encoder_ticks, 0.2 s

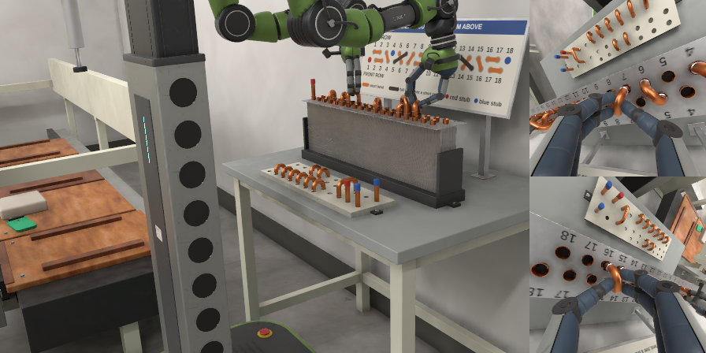R joints 0 7 92 -9 -92 -121, 490 -180 251, -23 42 -88, -46 75 48, 7, tips 0 -13 144, 12 11 146, -12 11 146. L joints -15 7 92 -18 -95 -105, 487 95 251, -18 -32 -93, 44 82 -36, 7, tips 0 12 145, 12 -11 147, -12 -12 146. Torso joints 834. Base. Camera -520 -1291 522, 43 86 -29, 88 -46 -7
2046,2127,3091,1941,1004,667,7,0,-13,144,12,11,146,-12,11,146,1875,2130,3094,1839,968,851,7,0,12,145,12,-11,147,-12,-12,146,834,0,0,2048

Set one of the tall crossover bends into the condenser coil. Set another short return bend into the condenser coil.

2046,2126,3078,1941,1019,670,0,0,-5,141,12,4,143,-12,5,143,1874,2132,3077,1838,982,856,0,0,4,142,12,-3,144,-12,-5,144,834,0,0,2048
